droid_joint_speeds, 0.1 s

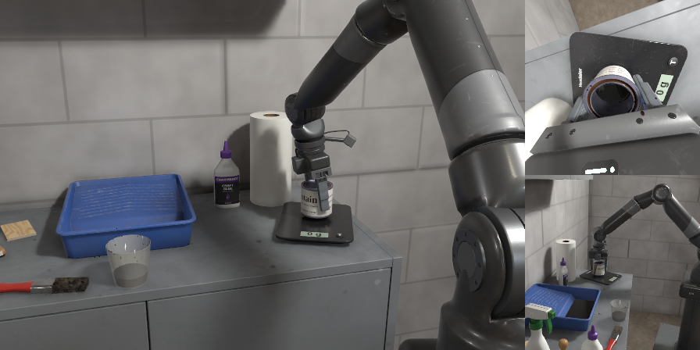R joints 87 40 18 93 -28 53 -66, 184 -605 62, -17 -4 -98, -20 98 0, 73. Camera 356 489 472, -3 -95 -30, -100 4 0

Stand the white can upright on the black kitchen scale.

[0.00, 0.01, 0.00, -0.01, 0.00, 0.00, -0.01, 0.39]
